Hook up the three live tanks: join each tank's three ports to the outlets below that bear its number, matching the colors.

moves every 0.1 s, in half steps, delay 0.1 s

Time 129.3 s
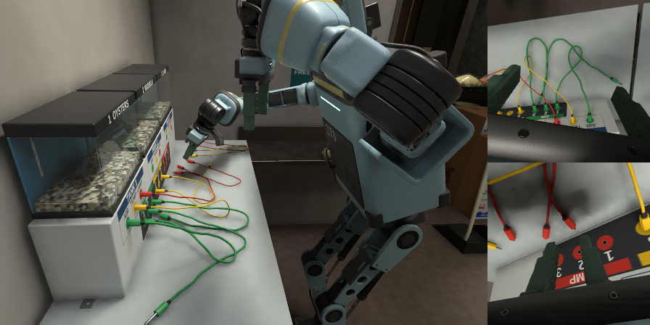C525 R446617504451587512477500403027e512577564 L505547399500600500471500404110e549522342

R493512512498468499500
R490516510500472500500
R483534506500482500500
R474548501500492500500
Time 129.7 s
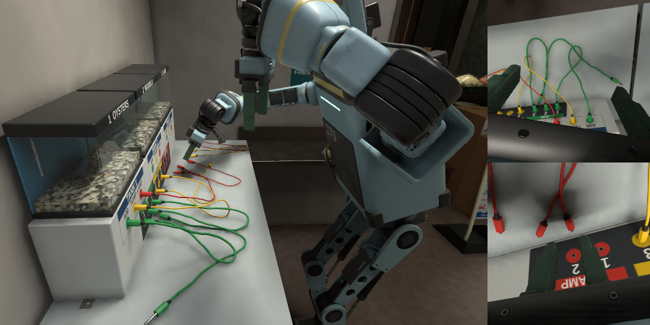C525 R445619506450587500501500400027e516577571 L505547399500600500471500404110e549522342

R469554498
R469552498
R475546499
R482536499500500500495e496508486
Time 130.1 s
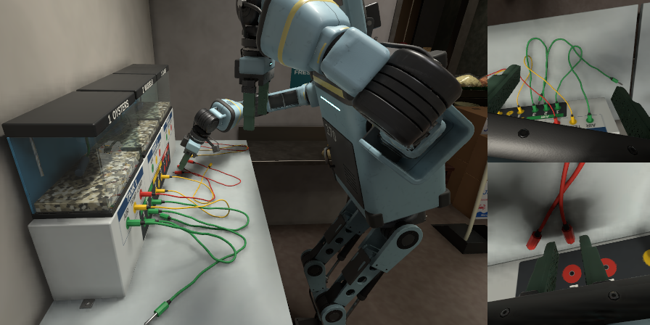C525 R438630506450587498505500400027e516582567 L505547399500600500471500404110e549522342

R488520500
R493508500
hold
hold
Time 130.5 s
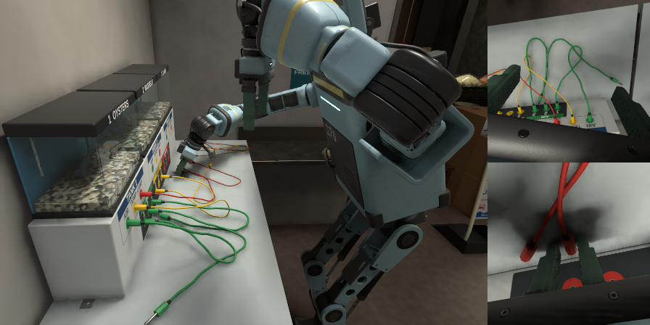C525 R435635506450587498505500400022e515583565 L505547399500600500471500404110e549522342

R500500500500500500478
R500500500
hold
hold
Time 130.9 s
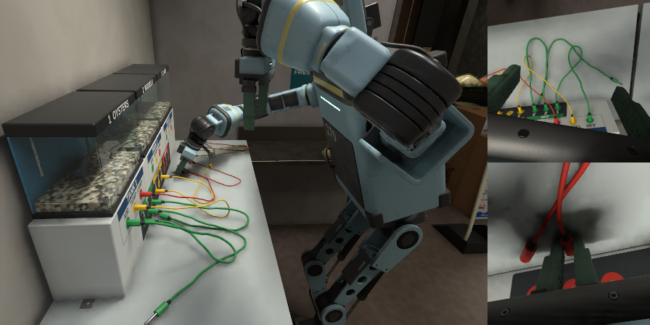C525 R435635506450587498505500400013e515583565 L505547399500600500471500404110e549522342

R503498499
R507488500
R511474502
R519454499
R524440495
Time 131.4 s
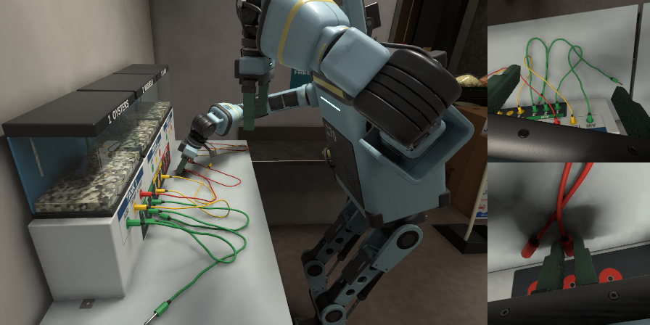C525 R437633506450587498505500400013e515582566 L505547399500600500471500404110e549522342

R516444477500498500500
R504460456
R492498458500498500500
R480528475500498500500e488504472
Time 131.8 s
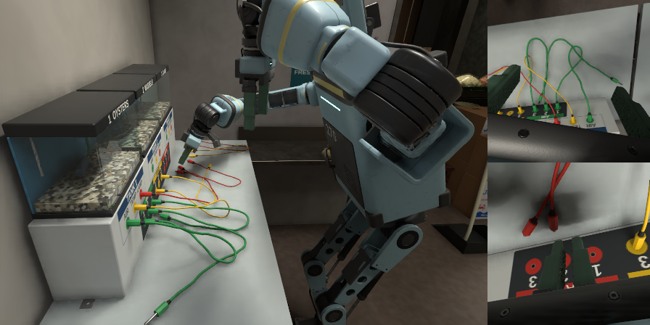C525 R440622501450587497506500400003e513579565 L505547399500600500471500404110e549522342

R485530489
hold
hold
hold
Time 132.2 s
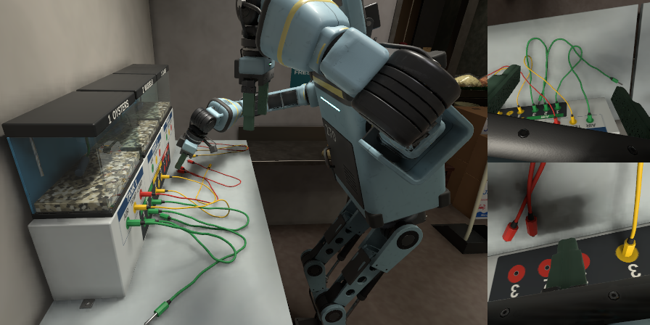C525 R437626498450587497507500400000e512580561 L505547399500600500471500404110e549522343

R504486500500502500517
R510474503500504500527
R518470513500512500500
R525476521500522500500
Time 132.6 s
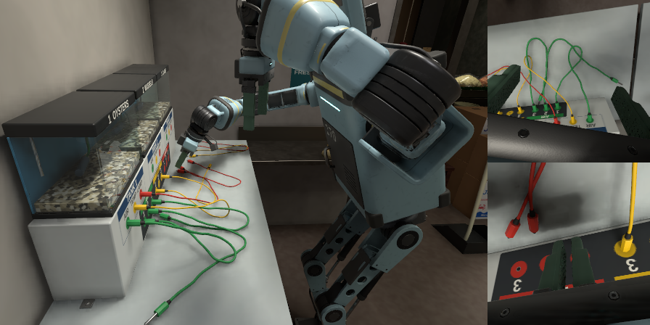C525 R438623498450587497505500400017e512579562 L505547399500600500471500404110e549522343

R526482527500530500500
R526492531500532500500
R521502531500530500500
R516508528500526500500
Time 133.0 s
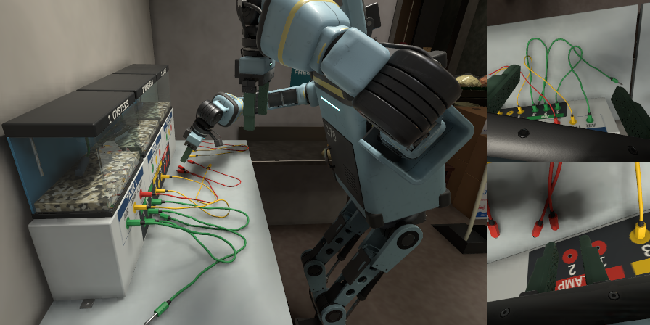C525 R444619504450587507485500401027e513578565 L505547399500600500471500404110e549522342

R505518519501518498500
R496522511501510498500
R494516506
hold
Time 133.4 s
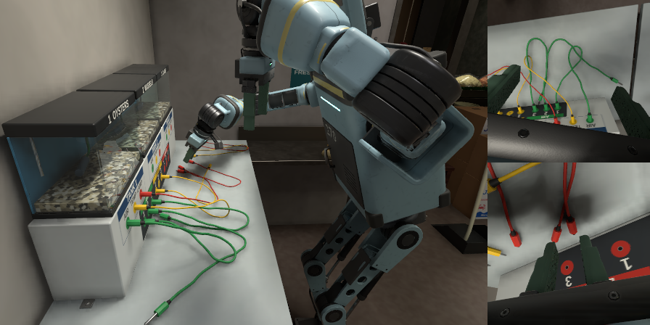C525 R445622508452587514471500404027e514580565 L505547399500600500471500404110e549522342

hold
hold
R488506500500500500496
R474514501502500501489
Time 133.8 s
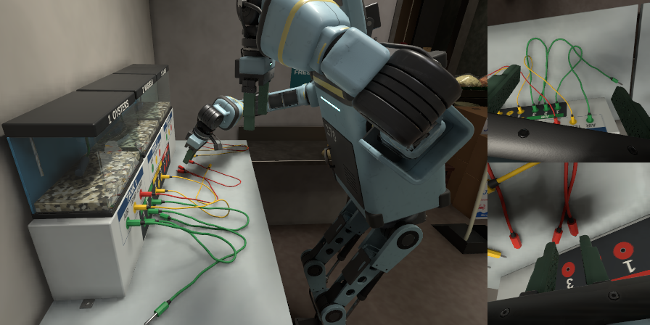C525 R445623509453587514471500404026e514580565 L505547399500600500471500404110e549522342

R461522503e491498483
R455528506
R461532508499498502500
R472534505
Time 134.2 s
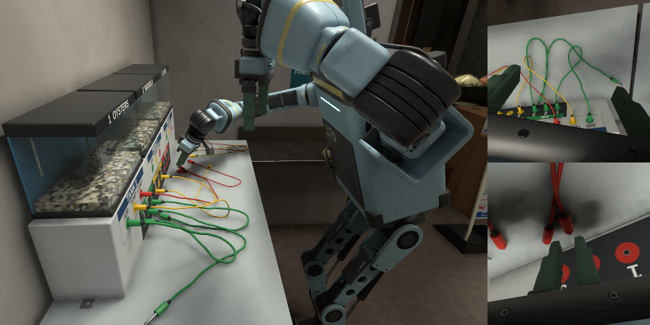C525 R435629510452587515472500404016e512581561 L505547399500600500471500404110e549522343

R481532505
R484526504500500500520
R492516502
R497506501
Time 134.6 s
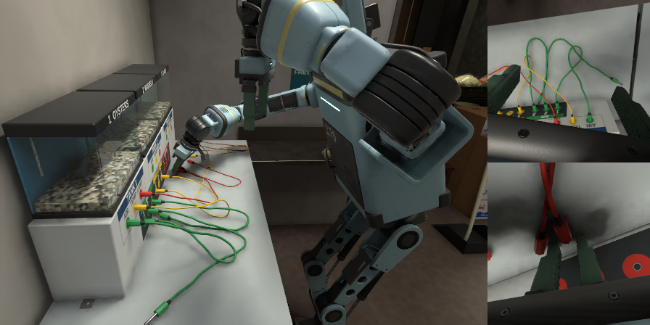C525 R432635511452587514472500404028e512583559 L505547399500600500471500404110e549522343

hold
R502500501500500500484
R511500497
R519500495
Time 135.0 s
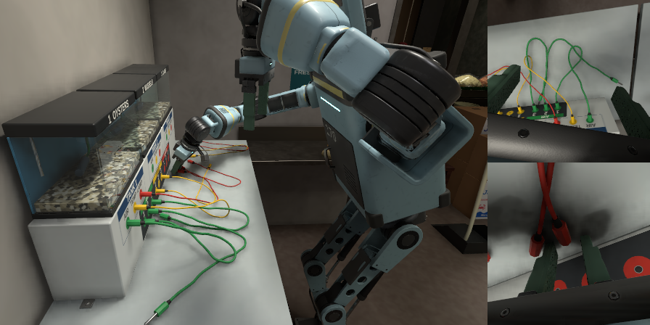C525 R432635510452587514472500404022e512584559 L505547399500600500471500404110e549522343

R525500493
R525500493500500500497
R517500494
R506500497
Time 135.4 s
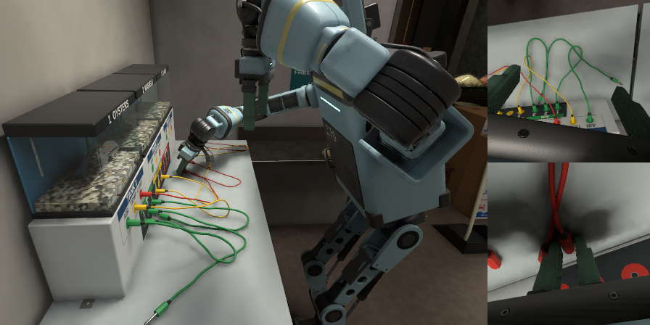C525 R437635509452586514472500404017e513585561 L505547399500600500471500404110e549522343

hold
R500502500500500500483
hold
hold
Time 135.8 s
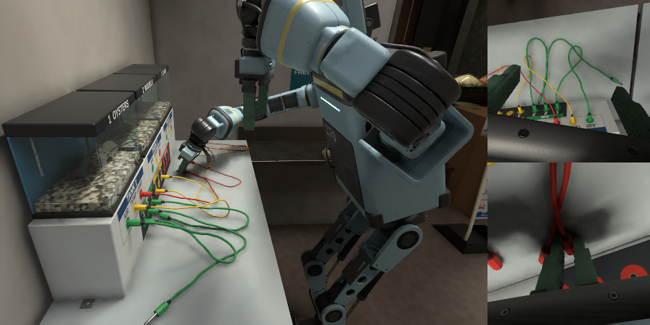C525 R438635509452586514472500404013e513585561 L505547399500600500471500404110e549522343

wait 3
R507486500
R515468497e498482511
R520442493500498500500e496472514
R524430486500494500500e496470514
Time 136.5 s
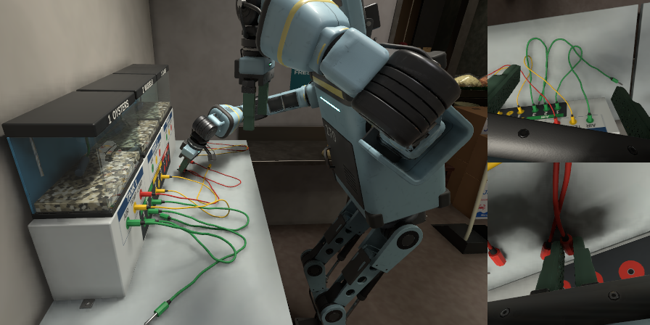C525 R440630509452586514472500404013e513581563 L505547399500600500471500404110e549522343

R515442474500482500500
R500462463500470500500
R489484459498466499500
R483500462498468499500
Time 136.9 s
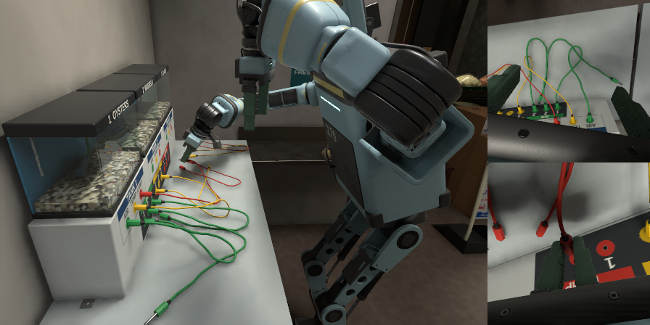C525 R443620503450586508485500401013e512578564 L505547399500600500471500404110e549522342

R477520468500474500500
R476534477500480500500
R479538488500488500500
R484534495
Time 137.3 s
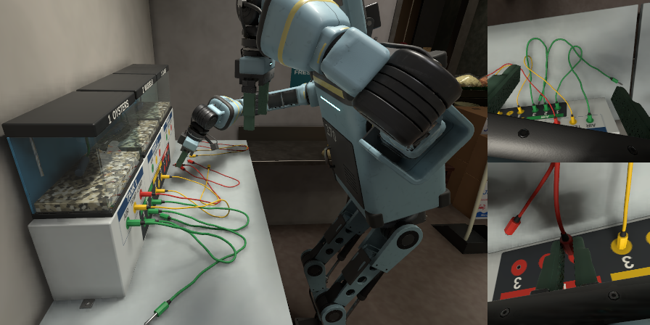C525 R438623496450587498505500400013e511579560 L505547399500600500471500404110e549522342

R492520498
R497506501
hold
hold
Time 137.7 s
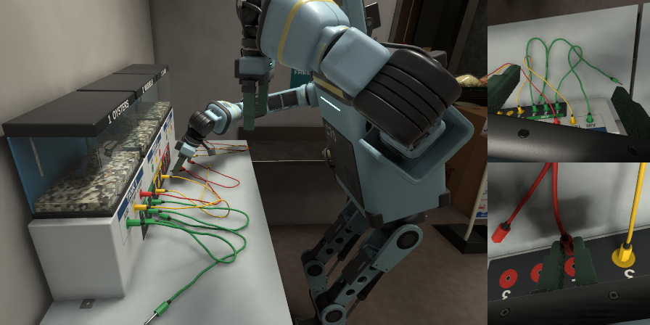C525 R436628496450586497507500400013e511581558 L505547399500600500471500404110e549522342

R493492500
R487486499499500502500
R482488499
R482492499
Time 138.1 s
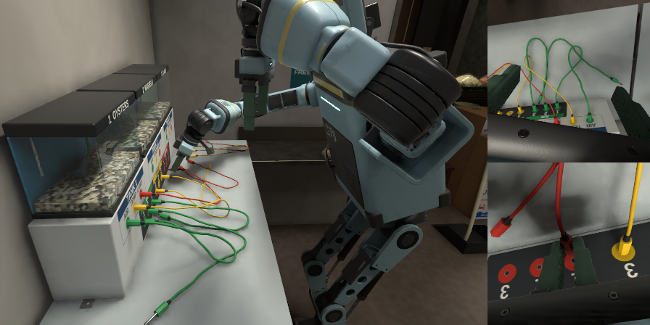C525 R434626496449586496507500400013e511580558 L505547399500600500471500404110e549522342

R482494499
R482498499
R480502498
R479500500e494490487
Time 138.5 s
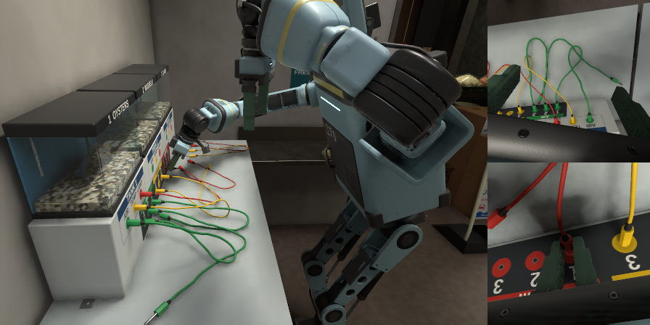C525 R430625496450586496507500400013e510580556 L505547399500600500471500404110e549522342

R476500498e492490486
R471500497
R475500499
R477500500
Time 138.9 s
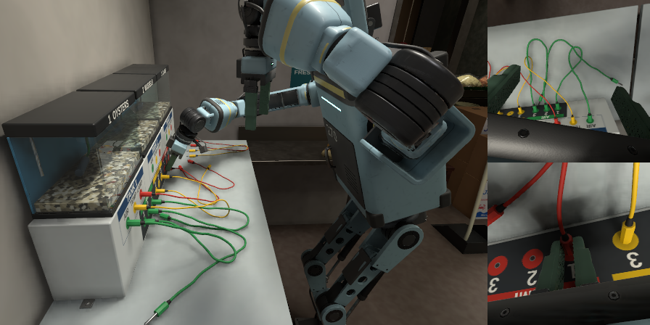C525 R429625495451587497507500400013e509578553 L506547399500600500471500404110e549522343

R490500501
R502500501
R504500500
hold
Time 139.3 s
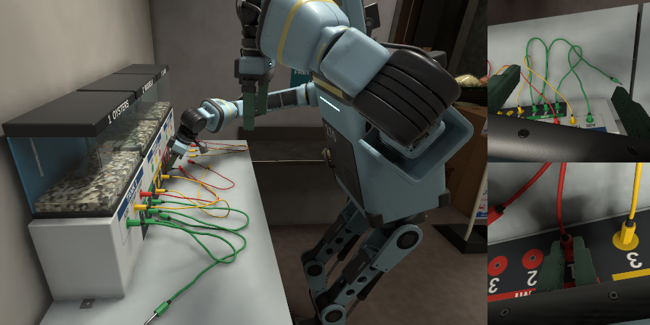C525 R429626495449586497507500400013e509579555 L504547399500600500471500404110e549522342

hold
hold
R501498498500500500514
hold
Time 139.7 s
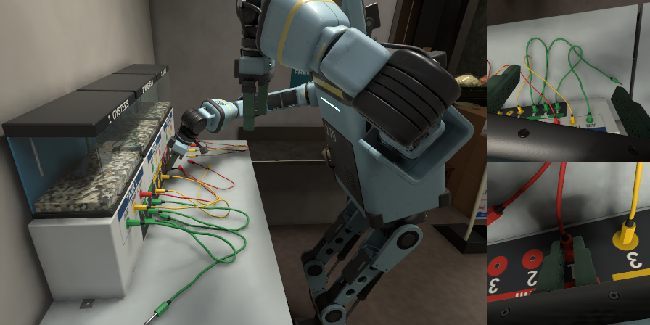C525 R429626495449586496507500400013e509579555 L505547399500600500471500404110e549522342

R506486501
R515474506
R529462521500498500500
R539462541501496498500
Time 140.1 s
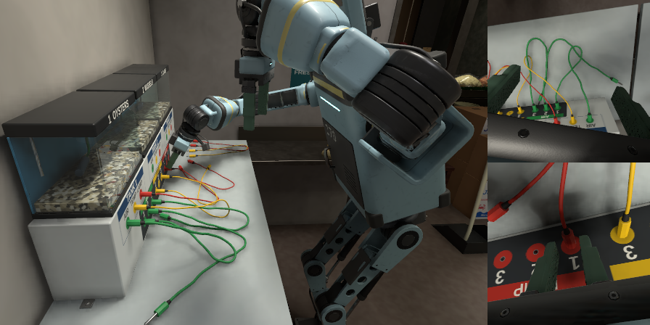C525 R431621496449586496507500400027e509578556 L505547399500600500471500404110e549522343

R541474565501494498500
R538490582500492500500e541490586
R534500589498490499500e548492585
R533500591499490497500e552490581
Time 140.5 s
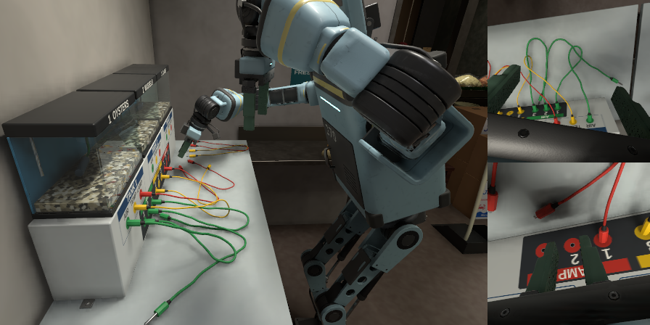C525 R440617511449586494512500401027e516576572 L505547399500600500471500404110e549522342

R533502591501492498500e555488576
R533502591500492500500
R533502591500490500500
R533504591501490498500
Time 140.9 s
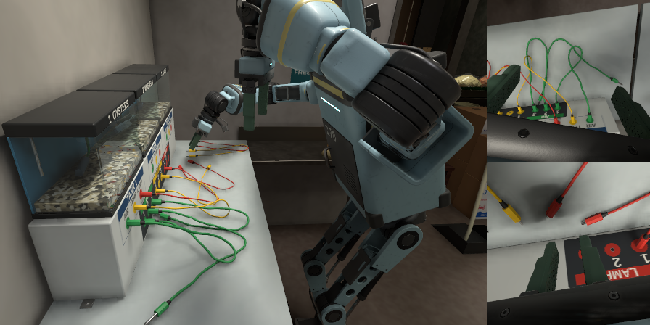C525 R447617531450586491519500402027e528573589 L505547399500600500471500404110e549522342

R528508583499492497500
R522512575498492499500
R509520549
R497524521
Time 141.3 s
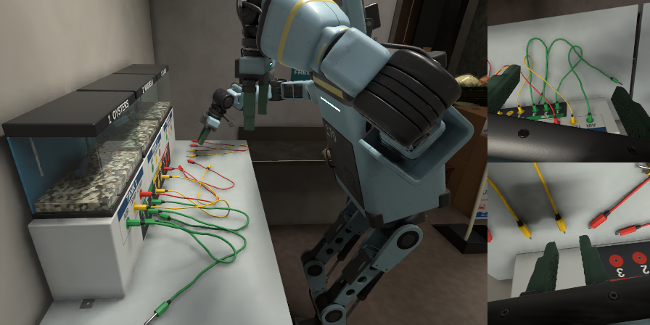C525 R453619549451586487525500403027e542571600 L505547399500600500471500404110e549522342

R494516503
R497506501
hold
R500500500
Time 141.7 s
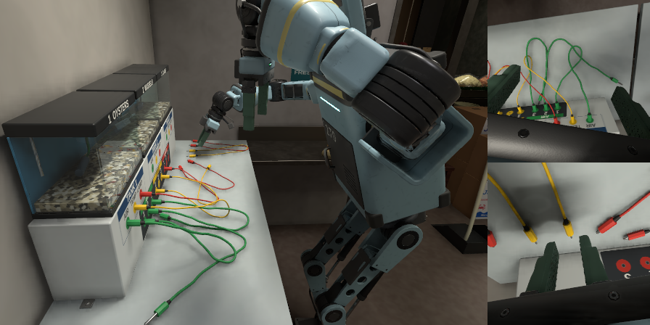C525 R452622550452586487525500403027e543571601 L505547399500600500471500404110e549522342

R498502499
R490512497
R482526494500498500497
R476540493
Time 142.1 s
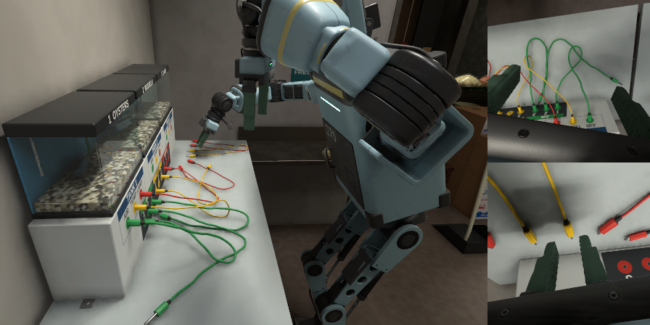C525 R451624549452586487526500403026e542572600 L505547399500600500471500404110e549522343

R471548495e475516479
R473544494502500501500
R480532495
R490520497
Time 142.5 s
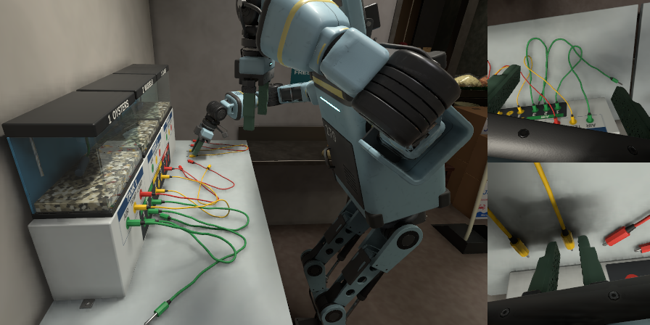C525 R445633548452587487526500404024e537575596 L505547399500600500471500404110e549522343

R496510500500500500497
hold
hold
R498500499500500500480
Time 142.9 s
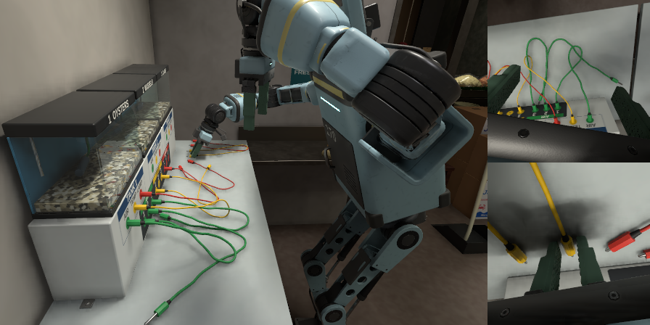C525 R444635548452587487526500404021e536577595 L505547399500600500471500404110e549522343

hold
hold
hold
R502498501
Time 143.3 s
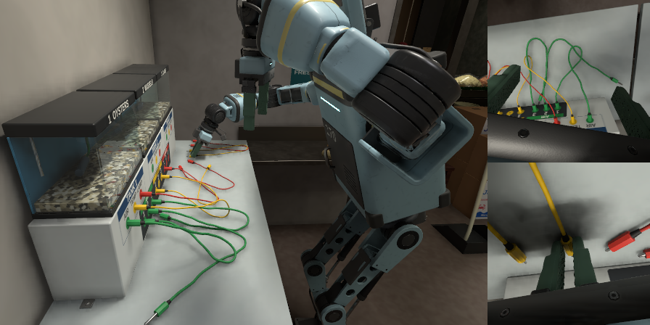C525 R444635548452587487526500404012e536577594 L505547399500600500471500404110e549522343

R509484501
R516468500
R522446482
R524436458500502500500
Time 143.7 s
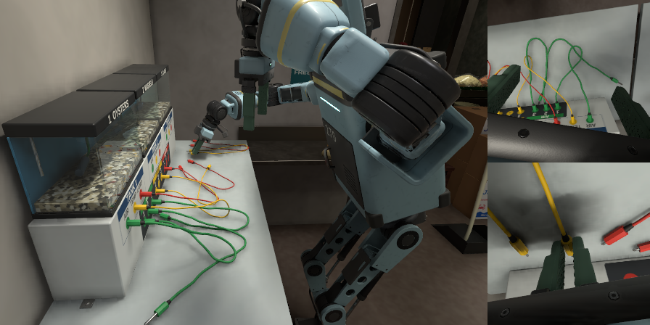C525 R446630548451586487526500403012e537575596 L505547399500600500471500404110e549522343

R517444431501506498500
R505458411501508498500
R496474399500506500500e446502450
R494484395500506500500e442504441
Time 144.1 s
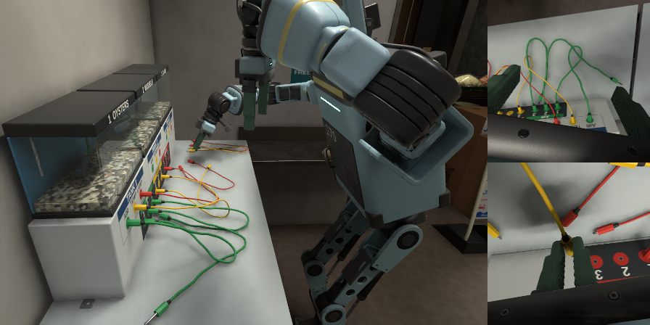C525 R449619529451587490522500402012e530574590 L505547399500600500471500404110e549522343

R494488395500508500500e441508434
R495492393500508500500e444510426
R493488392499508502500e447508421
R492490394500506500500e450506415
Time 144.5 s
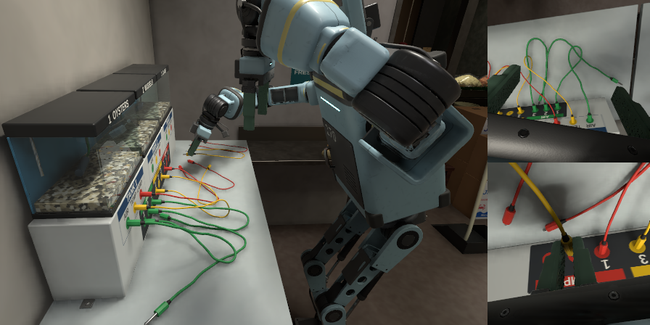C525 R448616508451587492517500401012e520575579 L505547399500600500471500404110e549522343

R494492395500506500500e454504411
R493490392500508500500e460498405
R493492397500508500500e465496404
R492496401499506502500e472498405
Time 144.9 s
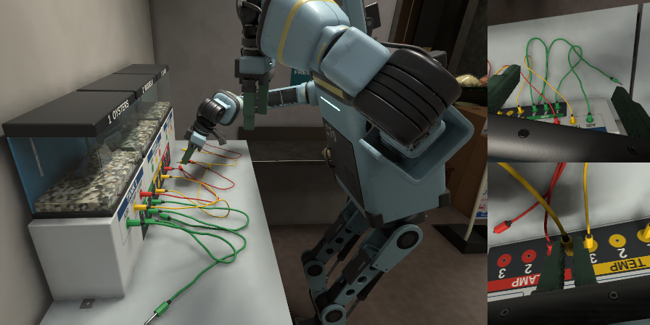C525 R446614485451587495511500401012e510576559 L505547399500600500471500404110e549522343

R490510418500504500500
R485526438500504500500
R480542463
R479554481
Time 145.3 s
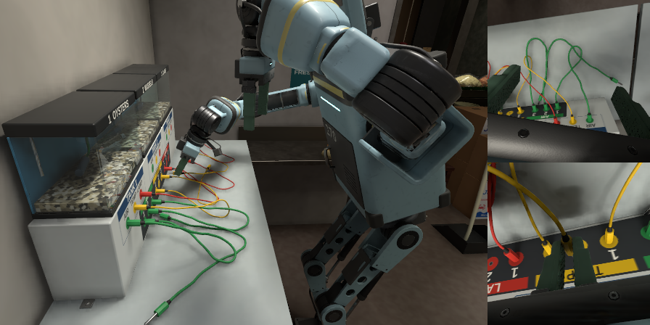C525 R443618469451587497507500400012e505576541 L505547399500600500471500404110e549522343

R482550492499500502500
R488538497
R493520500
hold
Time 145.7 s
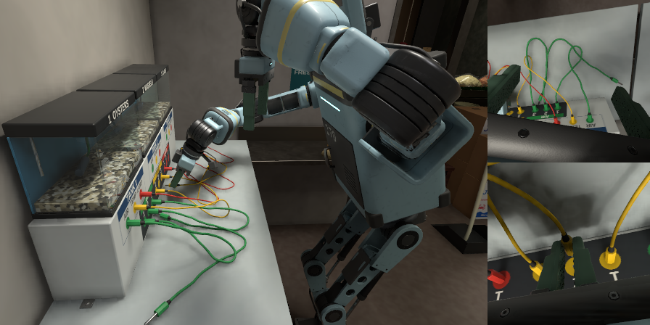C525 R440628467450587496507500400012e506581536 L505547399500600500471500404110e549522343

R500500500
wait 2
R493494500
R487488499
R482488499
